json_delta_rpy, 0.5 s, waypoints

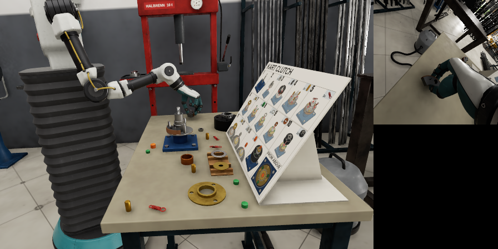R 487 -347 882, 0 0 -100, 95 -31 0, 18, tips 15 29 124, 23 62 126, 6 62 126, -10 40 59, -21 40 54. Base. Camera 42 -1312 1185, 37 87 -32, 91 -41 -5

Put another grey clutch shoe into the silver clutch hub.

{"arm": {"position": {"x": -28.5, "y": -71.9, "z": 102.0}, "rotation": {"roll": 0.0, "pitch": -0.2, "yaw": -13.0}, "grip": 0.04, "thumb": {"thumb_x": 3.0, "thumb_y": 29.6, "thumb_z": -11.2}, "index": {"index_x": -2.2, "index_y": -16.0, "index_z": -6.0}, "middle": {"middle_x": -0.9, "middle_y": -14.8, "middle_z": -6.5}, "ring": {"ring_x": -0.1, "ring_y": 0.9, "ring_z": -1.6}, "little": {"little_x": -0.1, "little_y": 1.3, "little_z": -2.7}}, "base": {"forward": 0.1, "left": 0.2, "turn_left": 0.0}}
